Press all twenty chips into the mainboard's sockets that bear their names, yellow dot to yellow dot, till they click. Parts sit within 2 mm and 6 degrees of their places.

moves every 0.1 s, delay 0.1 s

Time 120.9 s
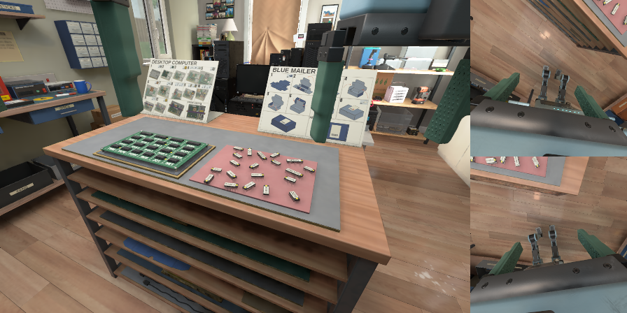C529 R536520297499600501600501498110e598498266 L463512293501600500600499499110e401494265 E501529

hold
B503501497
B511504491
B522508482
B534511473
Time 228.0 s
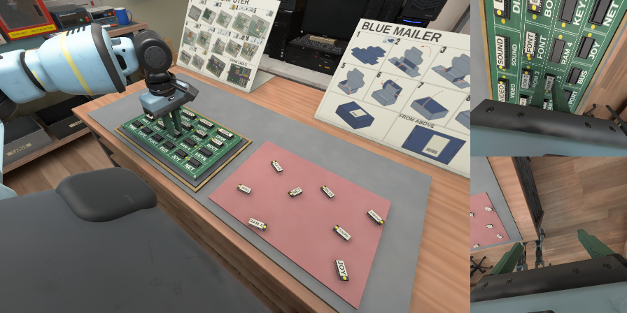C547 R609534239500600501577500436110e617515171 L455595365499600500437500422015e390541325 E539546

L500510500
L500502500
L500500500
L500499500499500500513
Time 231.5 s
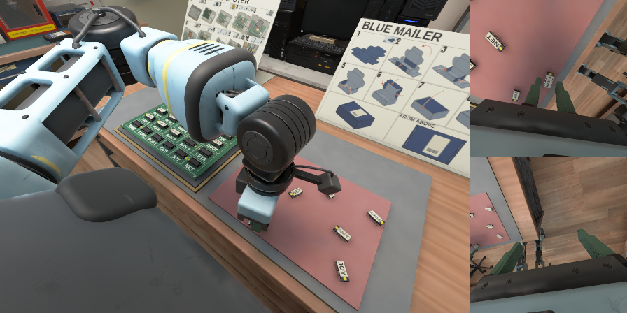C547 R609534239500600501577500436110e617514171 L512593296500600499458499409028e450529341 E539546

hold
L499500500
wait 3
L500505500
L500510500501499500500
L499511500
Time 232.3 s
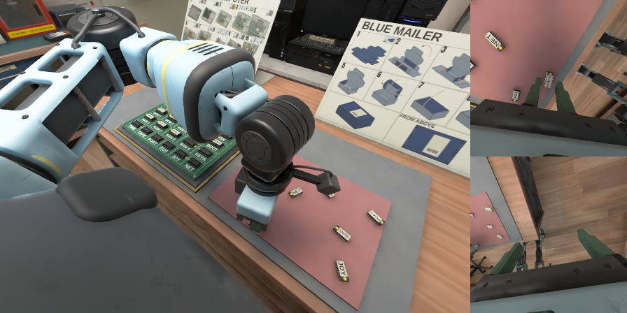C547 R609534239500600501577500436110e617514171 L512594296500600499458499409028e450530341 E539546

L500509500
L500507500
L500504500500500500481
hold
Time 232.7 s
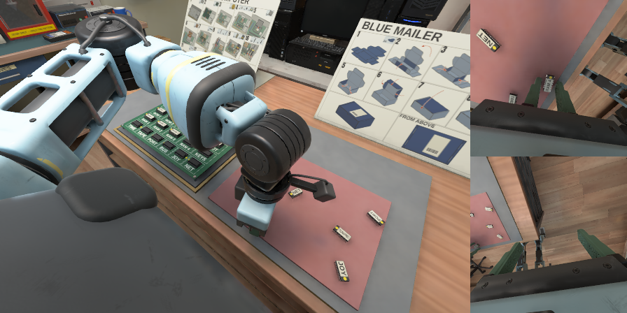C547 R609534239500600501577500436110e617514170 L511598296500600500459500409028e450532342 E539546

hold
hold
L500498500
L500492500500500500493
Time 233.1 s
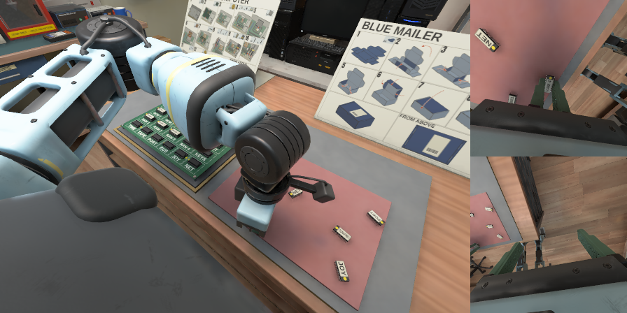C547 R609534239500600501577500436110e617514170 L511598296500600500459500409015e450532342 E539546

Re500500501 L500485501e497489499
L497481505500501500500e491487499
L492480510
L485483519500502500500
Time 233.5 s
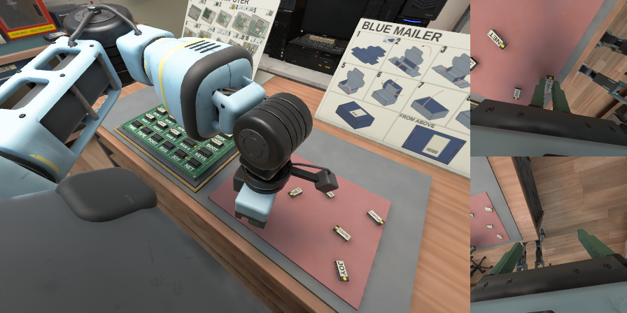C547 R609534239500600501577500436110e617515171 L510592297500600500458500409015e448529341 E539546

L479487528500504500500
L472492537500505500500
L468497544500505501500
L466499546500506501500e449507490
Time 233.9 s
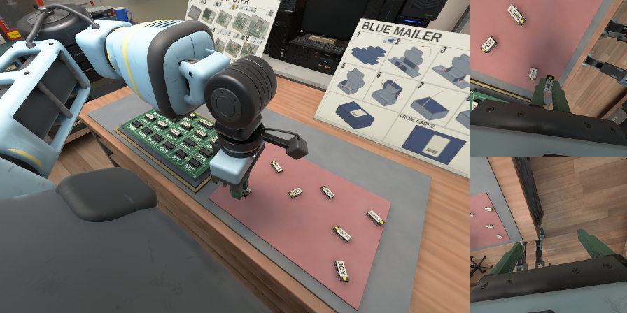C547 R609534239500600501577500436110e617515170 L500587311501600500453500412015e432529341 E539546

L466500546500506500500
L466500546500506500500
L466500546501506500500
L467504546501506501500
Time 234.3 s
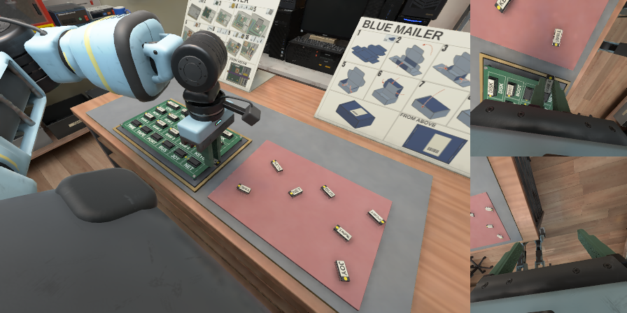C547 R609533239500600501577500436110e617514171 L485586331500600499445499416015e410532336 E539546

L468507546501505501500e473508487
L471509541500505500500e479505488
L475510533501504500500
L483509523501503500500
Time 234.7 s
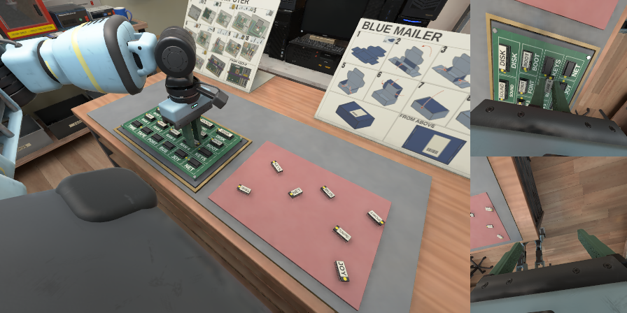C547 R609534239500600501577500436110e617514171 L471590349500600499439499421015e398537330 E539546

L490505514
L496502506500501500500
hold
hold
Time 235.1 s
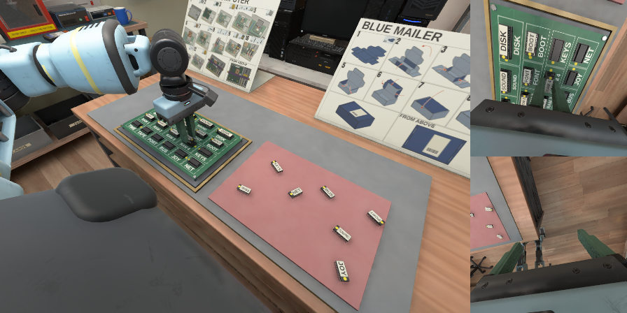C547 R609534239500600501577500436110e617514171 L467592355500600500437500422015e395538328 E539546

L501500500
hold
L500501500
L500502500
L500504500
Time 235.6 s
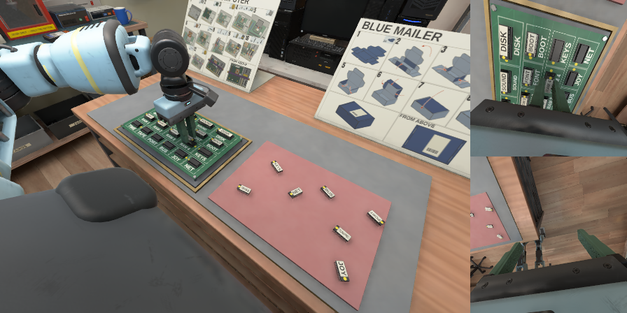C547 R609534239500600501577500436110e617514170 L468592355500600500437500422015e395538329 E539546

L500506500
L500508500
L500511500
L501512500
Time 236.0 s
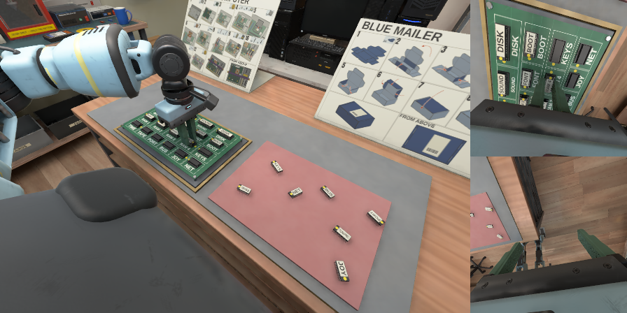C547 R609534239500600501577500436110e617514171 L468594355500600500437500422015e395539329 E539546

L501515500
L501513500
L500505500
L500501500
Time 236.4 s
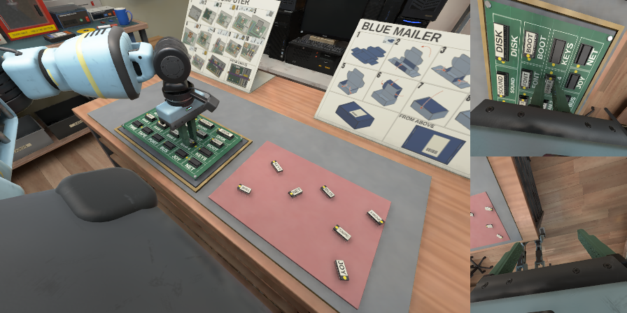C547 R609534239500600501577500436110e617515171 L468595355499600500437500422016e396539329 E539546

L500500500
L501499500500500500513
hold
hold
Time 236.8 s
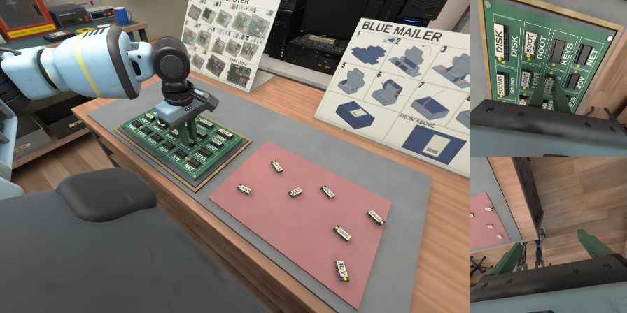C547 R609534239500600501577500436110e617514171 L468595355499600500437500422024e395539329 E539546

hold
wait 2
L500493500
L500487500
L505484499500501500500
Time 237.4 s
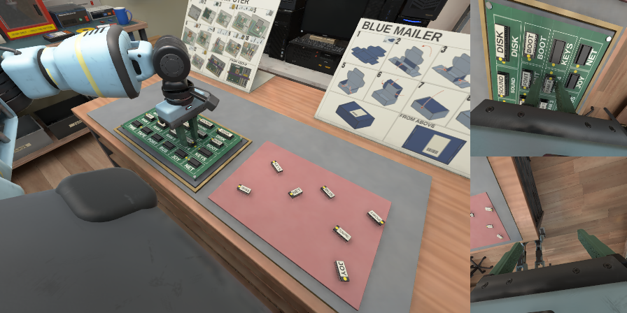C547 R609534239500600501577500436110e617514170 L468594354499600500437500422028e396539329 E539546

L512485496500503500500
L523487492500506500500e518491509
L534491488500508500500e526490514
L545495485500511500500e538489518
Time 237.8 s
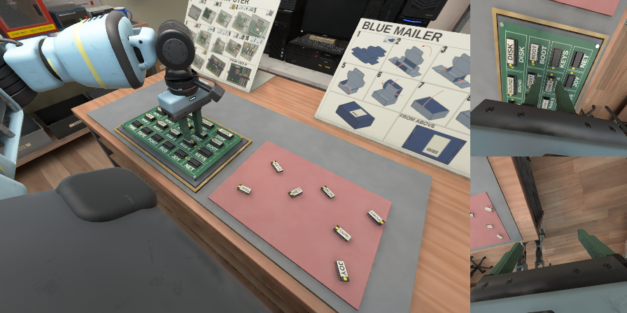C547 R609534239500600501577500436110e617514171 L473587353500600500434500425028e400537331 E539546

L552498482500513500500e546491519
L555499481500513500500e550490517
L556502481500513500500e552491514
L556505481500514500500
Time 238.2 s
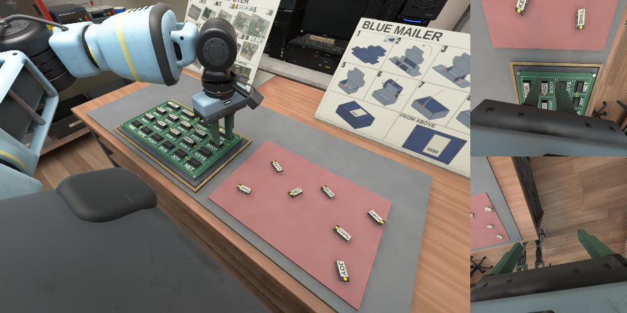C547 R609534239500600501577500436110e617514171 L495586345499600500421500438028e418532339 E539547

L554510481500514500500
L548513484500512499500
L540514487500509499500
L527512491500506499500
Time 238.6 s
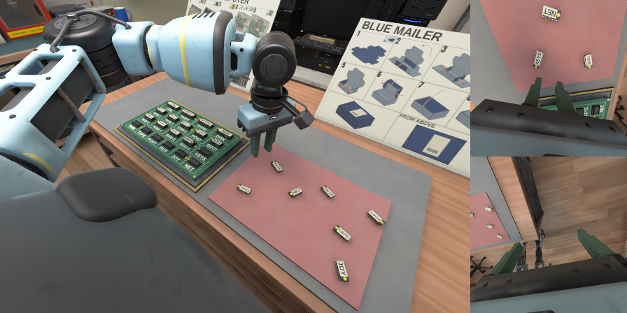C547 R609534239500600501577500436110e617514171 L518590338499600500411499455028e441532342 E539546

L516508495500504500500e517500499
L507504498
hold
hold
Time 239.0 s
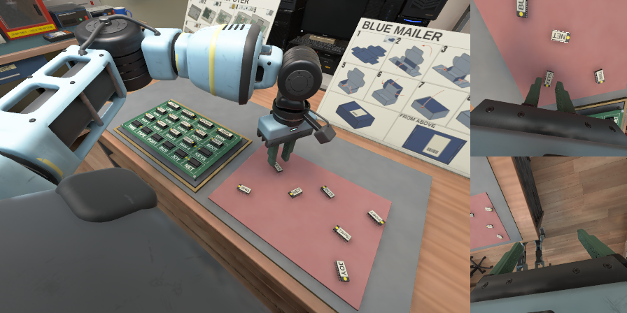C547 R609534239500600501577500436110e617514171 L526593335499600500408499461028e450532342 E539546

hold
L500505500
L500510500
L500511500
L500510500
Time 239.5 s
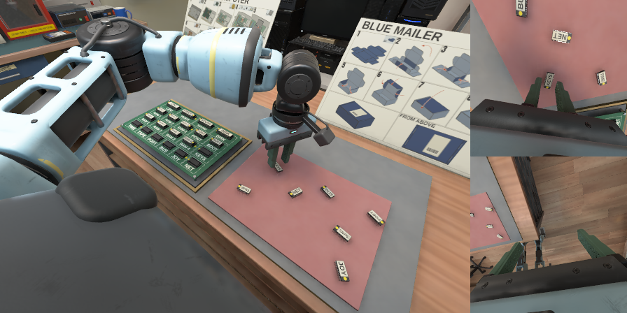C547 R609534239500600501577500436110e617514171 L526595335499600500408499461028e450533342 E539546

L500507500
L500503500500500499481
hold
L500500500500500500500
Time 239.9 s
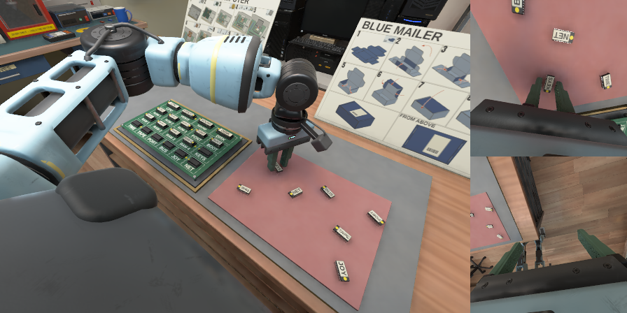C547 R609534239500600501577500436110e617514171 L526598335500600500408500461019e450535342 E539546

hold
L500499500
L499492500500500500493
L499485500
L495480501500498500500
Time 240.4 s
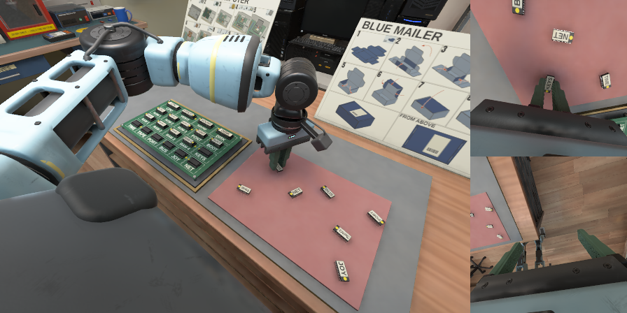C547 R609534239500600501577500436110e617514170 L526597335500600500408500461015e450535342 E539546

L488479502500496500500
L476482505500493500500
L465487508500490500500e465494499
L455492510499486500500e455495497
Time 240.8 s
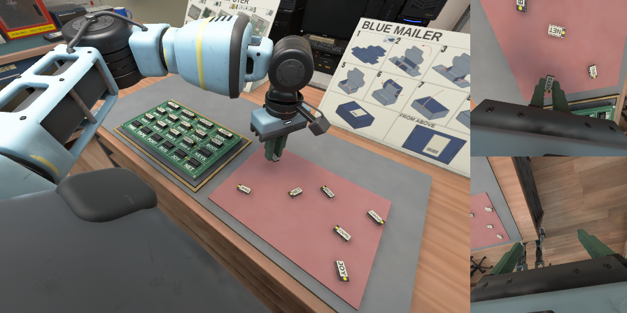C547 R609534239500600501577500436110e617514171 L520589336500600500410500456015e444531342 E539546

L448497512499484501500
L444503513500483501500
L445507512500484500500
L452509510500486500500
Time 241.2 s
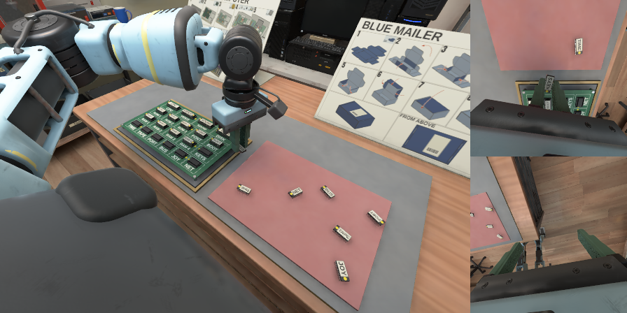C547 R609534239500600501577500436110e617514170 L499587341500600500423500436015e422532340 E539546

L461510509500488501500
L473508506500491501500
L484506504500495500500
L493503502500498500500
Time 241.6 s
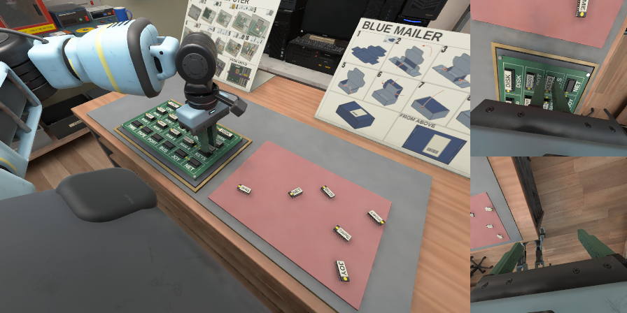C547 R609533239500600501577500436110e617514170 L482591345500600500436500423015e406536334 E539546

hold
L500500500
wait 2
L500501500
L500503500
